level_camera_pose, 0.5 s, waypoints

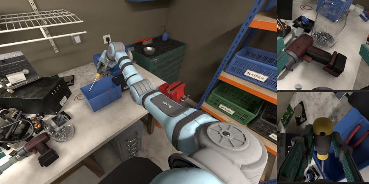R -224 372 622, -54 69 48, 79 61 2, 31. L -519 496 155, 38 29 88, 91 -30 -29, 120. Camera 629, 0 69 73, 100 0 0
R444593405446569548579561502031 L370624289538529588591470471120

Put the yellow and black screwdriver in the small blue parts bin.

R444607405446569548579561502017
